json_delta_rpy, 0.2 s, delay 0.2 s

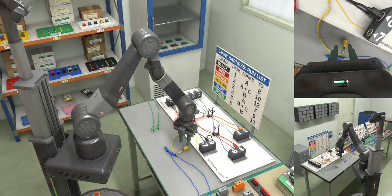R 492 183 52, 0 0 -100, 90 -44 0, 32. Base. Camera 559 -887 1054, -19 80 -56, 98 21 -4

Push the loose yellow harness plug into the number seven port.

{"arm": {"position": {"x": 0.6, "y": -0.8, "z": 1.9}, "rotation": {"roll": 0.0, "pitch": 0.0, "yaw": 23.0}}}
